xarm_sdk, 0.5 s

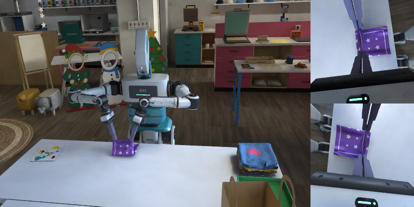R 453 -136 872, 13 26 -96, 99 0 14, 4. L 452 -24 874, 13 -34 -93, -99 0 -14, 4. Base. Camera 2031 429 1725, -92 -17 -35, -16 99 -4
right.set_servo_cartesian([453.0, -136.1, 871.7, 172.0, -15.1, 92.2])
right.set_gripper_position(24)
left.set_servo_cartesian([451.9, -23.6, 874.0, -171.6, -19.7, -92.8])
left.set_gripper_position(27)
base.move(0.0, 0.0, 0.0)

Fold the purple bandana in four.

right.set_servo_cartesian([457.5, -136.6, 890.9, 172.8, -14.8, 92.1])
right.set_gripper_position(41)
left.set_servo_cartesian([456.9, -23.3, 893.8, -172.4, -19.8, -92.1])
left.set_gripper_position(0)
base.move(0.0, -0.1, 0.0)
